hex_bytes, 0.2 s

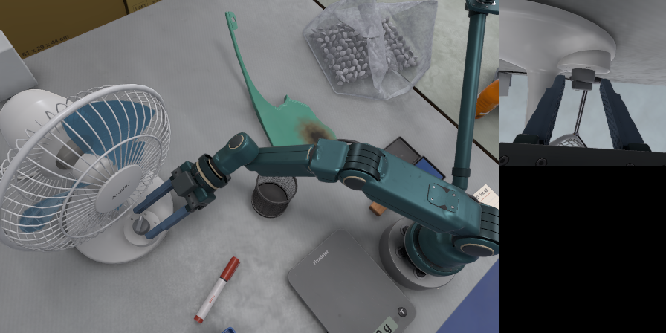R -130 651 187, -75 49 -45, 51 0 -86, 45. Camera 710, 9 90 43, 99 -10 0

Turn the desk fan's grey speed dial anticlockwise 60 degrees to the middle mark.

7DF7F96868028C680036D
